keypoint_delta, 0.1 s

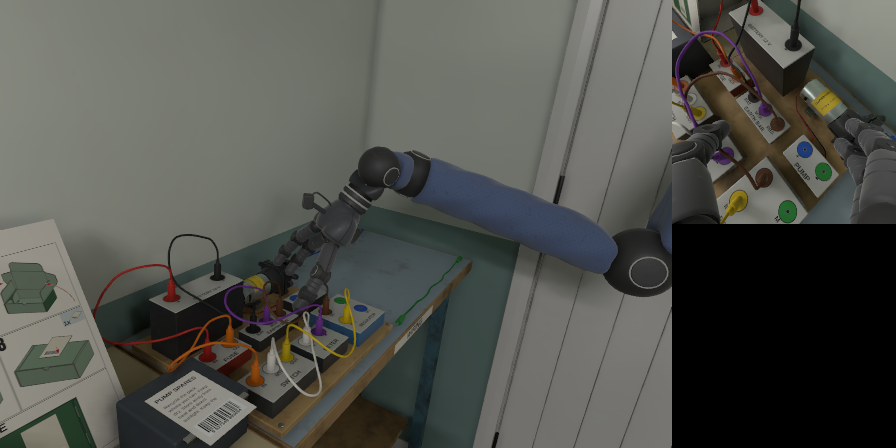R -47 388 769, -53 83 -15, -26 1 97, 145, tips 0 -82 177, 15 90 176, -15 81 178. Base. Camera 1304, 3 33 94, 100 -8 0

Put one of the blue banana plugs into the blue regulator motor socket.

R519490504440475516511495517t500500500i500492502m500500500 B500500500
